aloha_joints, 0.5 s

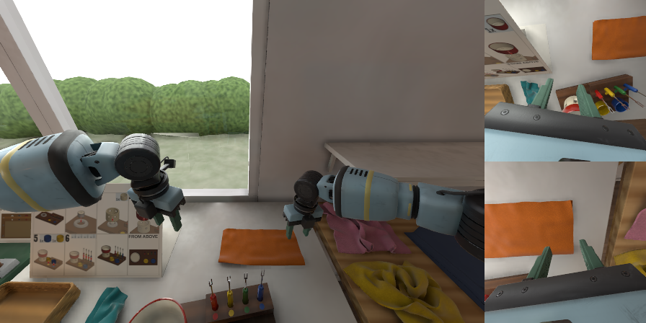R joints 116 32 -107 82 94 -74 39, 570 -194 84, 0 1 -100, 19 -98 -1, 54. L joints 126 44 -93 110 94 -89 47, 489 195 232, 11 0 -99, -31 -95 -4, 46. Torso joints 430. Base. Head 0 29. Camera 192 0 577, 88 0 -48, 0 -100 0
[2.194, 0.767, -1.629, 1.914, 1.634, -1.557, 0.828, 0.42, 2.018, 0.551, -1.864, 1.430, 1.642, -1.294, 0.677, 0.49, 0.430, 0.000, 0.000, 0.000, 0.000, 0.499]

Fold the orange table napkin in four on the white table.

[2.221, 0.935, -1.618, 2.014, 1.656, -1.586, 0.974, 0.44, 2.003, 0.562, -1.874, 1.465, 1.625, -1.264, 0.930, 0.49, 0.431, 0.000, 0.000, 0.000, 0.002, 0.500]
